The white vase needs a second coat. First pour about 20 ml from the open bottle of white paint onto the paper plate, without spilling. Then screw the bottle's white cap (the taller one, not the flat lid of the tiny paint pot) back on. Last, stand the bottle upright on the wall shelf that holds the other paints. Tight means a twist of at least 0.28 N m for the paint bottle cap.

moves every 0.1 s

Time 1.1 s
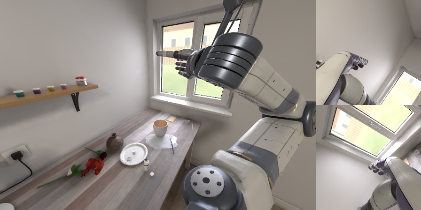C524 R512497350428491569567518572096t515488623i521606624m504606625r487607622l472604602e598537316 L423467258554501584577540451096t515512623i521394624m504394625r487393622l472396602e381543168 E443523

hold
B500497499
B500490498
B500480496
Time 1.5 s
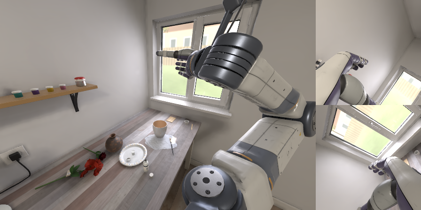C524 R512496350428491569567518572096t515488623i521606624m504606625r487607622l472604602e598537316 L423467258554501584577540451096t515512623i521394624m504394625r487393622l472396602e382543168 E443523

B500469493
B500460491
B501451490
B501445488
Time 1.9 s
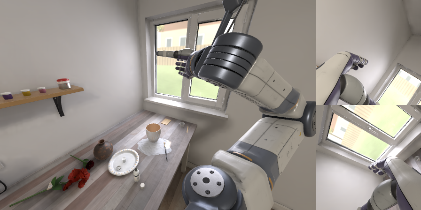C524 R512497350428491569567518572096t515488623i521606624m504606625r487607622l472604602e596537314 L423467258554501584577540451096t515512623i521394624m504394625r487393622l472396602e380543165 E443523

B501441487
B502436486
B503434486
B504431485
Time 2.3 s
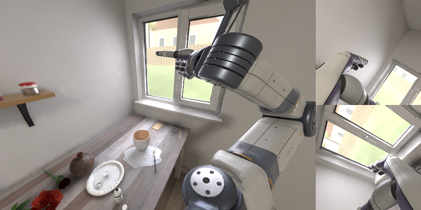C524 R512497350428491569567518572096t515488623i521606624m504606625r487607622l472604602e595537314 L423467258554501584577540451096t515512623i521394624m504394625r487393622l472396602e380543164 E443523

B505432485
B505436486
B505439487
B506445488
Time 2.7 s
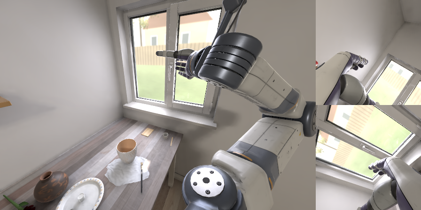C524 R512497350428491569567519572096t515488623i521606624m504606625r487607622l472604602e596537313 L423467258554501584577540451096t515512623i521394624m504394625r487393622l472396602e380543164 E443523

B506450489
B505459491
B504468493
B503477495
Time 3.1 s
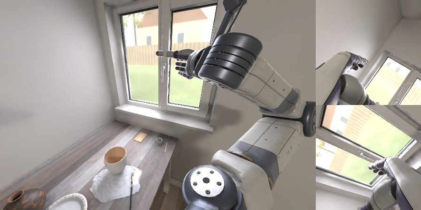C524 R512497350428491569566519572096t515488623i521606624m504606625r487607622l472604602e597537314 L423467259554501584577540451096t515512623i521394624m504394625r487393622l472396602e381543166 E443523

B502487497
hold
hold
hold
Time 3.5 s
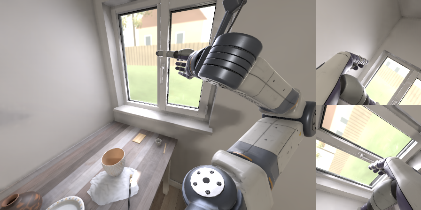C524 R512497350428491569567518572096t515488623i521606624m504606625r487607622l472604602e598537316 L423467258554501584577540451096t515512623i521394624m504394625r487393622l472396602e382543168 E443523

hold
hold
hold
hold
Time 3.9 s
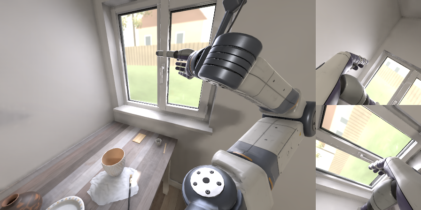C524 R512497350428491569567518572096t515488623i521606624m504606625r487607622l472604602e598537316 L423467258554501584577540451096t515512623i521394624m504394625r487393622l472396602e381543168 E443523

hold
hold
E512503
E537509
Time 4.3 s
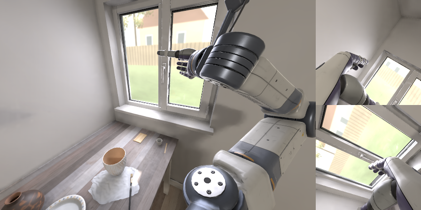C525 R515497350430491570568518571096t515488623i521606624m504606625r487607622l472604602e600537314 L423467260556501583576540449096t515512623i521394624m504394625r487393622l472396602e380543171 E444524

E570517
E602524
E627530
E641533
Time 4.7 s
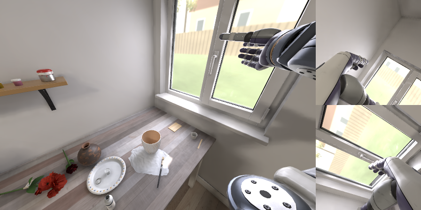C530 R565494332466491594592518535096t515488623i521606624m504606625r487607622l472604602e627535264 L445464290585501552547540422096t515512623i521394624m504394625r487393622l472396602e368540227 E469530

E641533
E628530
E602524
E567516
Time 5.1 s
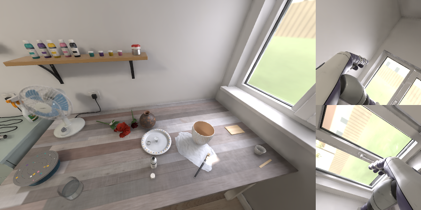C538 R609491285518491598597518484096t515488623i521606624m504606625r487607622l472604602e628532195 L484462310600501501501540408096t515512623i521394624m504394625r487393622l472396602e386538295 E500537

hold
hold
hold
hold
hold
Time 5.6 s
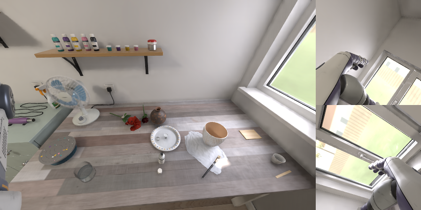C539 R614491276526491596595518476096t515488623i521606624m504606625r487607622l472604602e625531185 L490461311600501493494540409096t515512623i521394624m504394625r487393622l472396602e391537304 E504538

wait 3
Li501500500r500511501l500502501
Li502500500m501500500r500542494l502524507
Lm502500500r502564467l506554496
Li502500500r503553448l507562468
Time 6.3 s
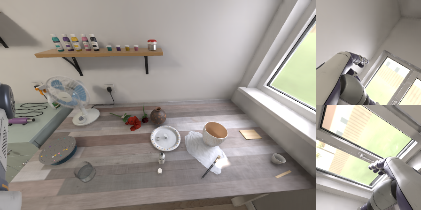C539 R614491276526491596595518476096t515488623i521606624m504606625r487607622l472604602e625531185 L490461311600501493494540409096t515512623i523395624m505394625r488448604l476435606e391537304 E504538

Lr502525453l504539454
Lr501504475l501512464
Ll501500483
Lr500499497l501500495
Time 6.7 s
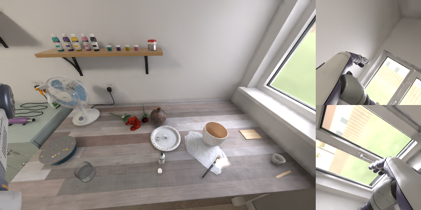C539 R614491276526491596595518476096t515488623i521606624m504606625r487607622l472604602e625531185 L490461311600501493494540409096t515512623i524395624m506394625r490460568l478461562e391537304 E504538

Re504502506 Lr500500498l501500497
Re509505512 Ll500500498
Re512506518
R500501502t500506501i500494501m500493500r500493500l500495503e512506518 L500501502t500494501i500509501m500507500
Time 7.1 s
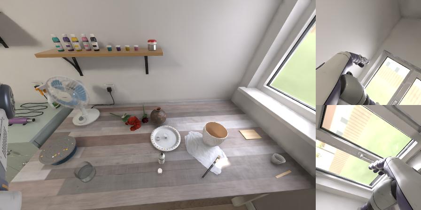C539 R614491276526491596595518476096t515488623i521606624m504606625r487607622l472604602e628533189 L490461311600501493494540409096t515512623i524395624m506394625r490460566l479461560e391537304 E504538

R499503506498499499500t500512501i500488501m500488500r500488500l500491505e508503515 L500504506500500501500t500488501i500515501m500512500
R498505512496497499500i500486501m500488500r500488500e506502510 L499508512499500502500t500488501i500514501m500512500
R497509521494494498500t500513500i500488500m500488500r500488500l501490504e506502512 L498514520498500504500t500487500i500511500m500512500
R496514530491491497500t500512500i500489500m500488500r500488500l501490503e507503514 L497520529498500506500t500488500i500511500m500512500
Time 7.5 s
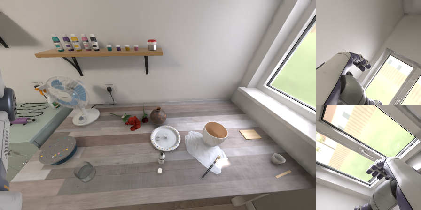C539 R613494283520497598597515481072t515503624i521589626m504591625r488591622l472593608e631534195 L490465317600505493492539408071t515497624i524412626m506409625r490460566l479461560e391539304 E504538

R494519538489488496500t500506501i500498500m500498500r500493500l500494502e508504518 L497527537498500508500t500487500i500510500m500512500
R493522543488487495500t501517500i500492500m500495500r500495500l500495501 L497532541497500508500t500488500i500510500m500512500
R491526545487486494500t500505500i500498500m500499500 L496536541497500508500t500495500i500501500m500502500
R490529543487486495500t501516498i500491499m500494499 L495538538497500508500t501485498i499507499m500506499r500499498l500499498
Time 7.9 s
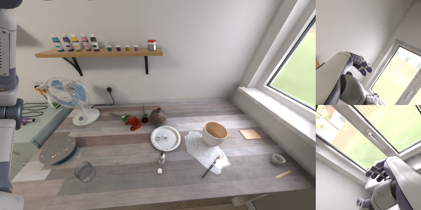C539 R609505300502514599600506498053t516516625i521582626m504586625r488584622l473586609e635536203 L489480333598516493488534407049t515485624i524421626m506420625r490460566l479461560e390547304 E504538

R488531541488485495500t499495500i500501500m500497500 L495540535497500508500t500500499i500502500m500501500r500499500l501500500
R487533539489485495500 L495542532498500507500t501489499i499509499m500509499r500499499l501500499
R486536538489485496500 L495545530498500507500t499504501i500499500m501501500r500500501l500500501
R485538537489485496500t500496500e505510520 L495547528498500506500
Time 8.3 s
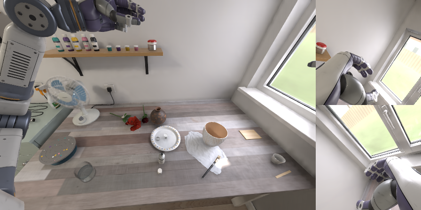C539 R603520316482530594598501518056t515512625i521583626m504583625r488584622l473586609e638541213 L487498346596526492484530406038t515479624i523427625m506425625r490460565l479461559e388556304 E504538

R483539534490485496500 L494547525498500506500l500500501
R482540531491485496500e505521525 L494548522498500506500
R481543529491485496500e505529528 L494550520498500506500t500501500
R480544527492485496500e503528526 L496552518498500506500
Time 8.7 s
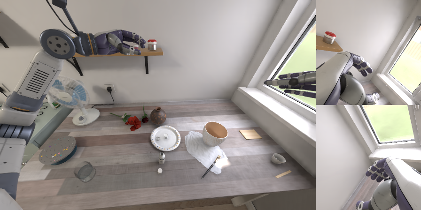C539 R595537329465544583592500539057t515511625i521583626m504583625r488584622l473586609e640548222 L484518355594533491482526405044t515482624i523424625m507423625r490460566l479461560e386565301 E504538

R479545524493486497500e501524519 L495552516498500506500
R478545521493486498500e501521518 L495552513498500506500
R477547518494486498500 L494553511498500506500
R476546516495486498500 L495553510498500506500
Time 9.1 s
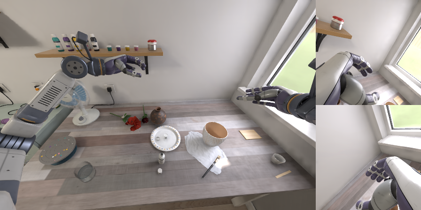C539 R586556337451552570582501557057t515511625i521583626m504583625r488584622l473586609e641558230 L482540361591541490480522405044t515482624i523424625m507423625r490460566l479461560e384573296 E504538

R475548513495487498500 L495552508498500506500e494514488
R473548511495487499500 L496554506498501506500e493514487
R472548508496487499500 L495554503498501505500
R472548505497487499500 L495554500498500506500
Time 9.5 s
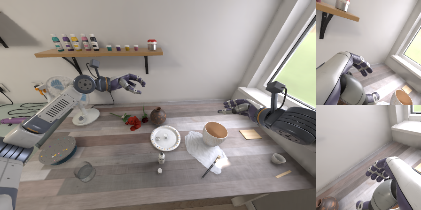C539 R574576341440557556570504571057t515511625i521583626m504583625r488584622l473586609e639569236 L480562362587547488477517404044t515482624i523424625m507423625r490460566l479461560e381579291 E504538

R472547502498488499500 L496553496498500506500
R471547500498488500500e493524506 L496553493498500506500
R469546497499489500500e492525505 L496553491498500506500
R468545494499490501500 L496553488498500506500
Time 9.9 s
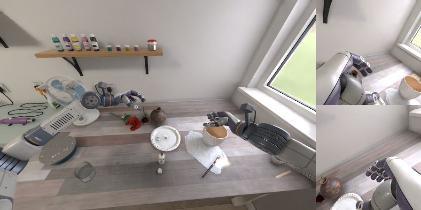C539 R561595340432558544557505582057t515511625i521583626m504583625r488584622l473586609e636579238 L478584360583554486476513404044t515482624i523424625m507423625r490460566l479461560e379584285 E504538

R467544492500490501500 L496552484498500506500
R466544490500490501500 L496551481498500507500
R465542487501491501500 L496549479498500507500
R465541485501492501500 L496548476498500507500
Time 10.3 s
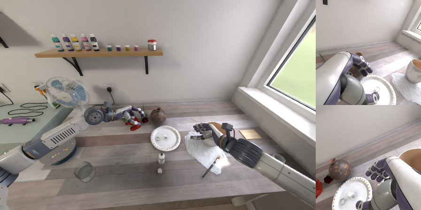C539 R547613335426557535546505589057t515511625i521583626m504583625r488584622l473586609e631592238 L476605352578561485475508403044t515482624i523424625m507423625r490460566l479461560e375587278 E504538

R464539483501493501500 L496547473497500508500
R463537481502494500500e480533494 L496543472497500508500
R461535479503495500500 L496538473498501507500e493497487
R462533478503495501500 L497531477498501506500
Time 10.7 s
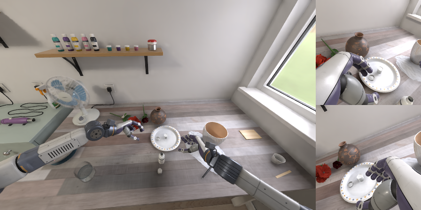C539 R531628328423556531538503592057t515511625i521583626m504583625r488584622l473586609e623606236 L474623340571568483474502403044t515482624i523424625m507423625r490460566l479461560e372588271 E504538

R465528478502496501500 L498523483
R470524481502497500500 L499515488499500503500
R478516486 L499507495
R486510491501499500500
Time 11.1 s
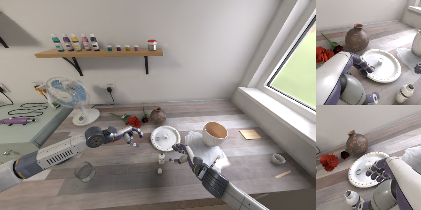C539 R520636321421554529535500594057t515511625i521583626m504583625r488584622l473586609e613617230 L474628336568571482474500403044t515482624i523424625m507423625r490460566l479461560e371588269 E504538

R494504496
R498502499
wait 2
Rt500501500i500499500m500499500r500499500
R500499498t500504500i500498500r500498500l500498500
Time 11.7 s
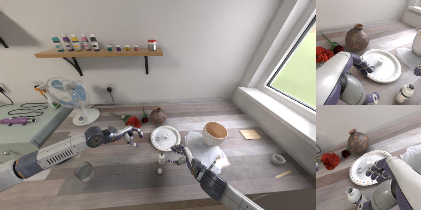C539 R519637320421554529534500594057t515511625i521583626m504583625r488584622l473586609e612618229 L474628337568571482474500403044t515482624i523424625m507423625r490460566l479461560e371588269 E504538

R499500497t501511499i500495500m500497500
R495504496t500504500i500498500m500498500
R491510498t500498500m500499500
R486517500i500502500
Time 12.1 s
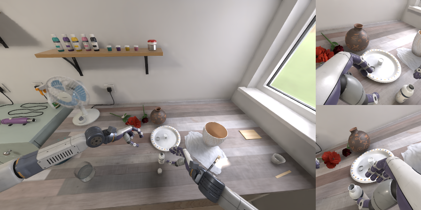C539 R517640319421554529534500594050t515515625i521580626m504581625r488582622l473584609e610620228 L474628337568571482474500403044t515482624i523424625m507423625r490460566l479461560e371588269 E504538

R483522503i500501500m500501500e482515501
R482524504e480515502
R484522506e481513502
R486518505e483511501
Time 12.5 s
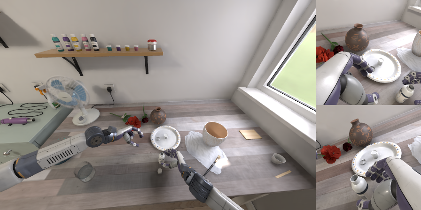C539 R510649321421554529534500594053t515513625i521581626m504581625r488582622l473584609e602626228 L474628337568571482474500403044t515482624i523424625m507423625r490460566l479461560e371588269 E504538

R490513503t500505500i500495500m500495500r500495500l500496500e487508501 L500500499
R493508502
R496506501i500495500m500495500r500495500
Rt500504500i500494500m500495500r500495500l500496500
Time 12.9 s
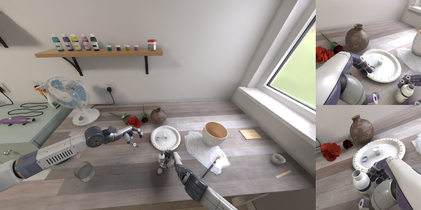C539 R507652322421554529534500594044t515517625i521576626m504576625r488577622l473580609e598628229 L474628336568571482474500403044t515482624i523424625m507423625r490460566l479461560e371587269 E504538

Rt500504500i500494500m500495500r500495500
Rt500504500i500494500m500495500r500495500l500496500
Rt500504500i500494500m500495500r500495500l500496500
Rt500505500i500494500m500495500r500495500l500496500
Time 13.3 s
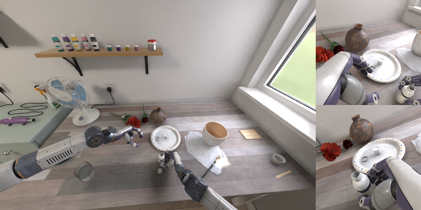C539 R507652322421554529534500594033t515522625i521569626m504570625r488571622l473575609e598628229 L474628336568571482474500403044t515482624i523424625m507423625r490460566l479461560e371587268 E504538

Rt500505500i500494500m500495500r500495500l500496500
Rt500500499i500499500m500495500r500495500l500496500
Rm500495500r500495500l500496500
Rt500510498i500493498m500498499r500493500l500491500
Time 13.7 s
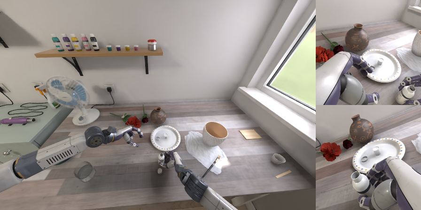C539 R507652322421554529534500594031t515521624i521567626m504566626r488565622l473570609e598628229 L474628336568571482474500403044t515482624i523424625m507423625r490460566l479461560e371587268 E504538

Rt501521496i500488497m500498498
Rt502527493i499486496m500496498
Ri499486496m500494498
Ri499485495r500496498l500499500
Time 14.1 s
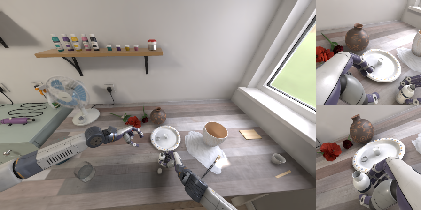C539 R507652322421554529534500594027t515525624i521567626m504567625r487562622l473563609e598628229 L474628336568571482474500403044t515482624i523424625m507423625r490460566l479461560e371587269 E504538

R500498501r500495498
R500495501t502523493
R500489501500500499500m500493497r501498499
R501484503500499498500
